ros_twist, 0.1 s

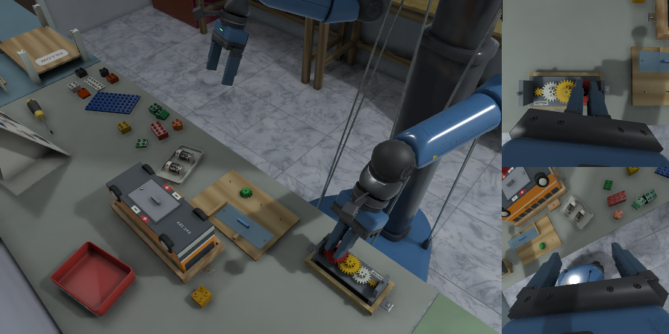R 385 -332 1020, 43 4 -90, -15 -98 -12, 94. L 439 175 872, 48 0 -88, 0 -100 0, 14. Base. Camera 803 420 1568, -38 -57 -73, -81 59 -4

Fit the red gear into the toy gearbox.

right_twist: {linear: {x: 0.000, y: 0.000, z: 0.000}, angular: {x: 0.00, y: 0.00, z: 0.00}}
right_gripper: {position: 0.094}
left_twist: {linear: {x: 0.000, y: 0.000, z: 0.000}, angular: {x: 0.00, y: 0.00, z: 0.00}}
left_gripper: {position: 0.029}
cmd_vel: {linear: {x: 0.000, y: 0.000}, angular: {z: 0.00}}
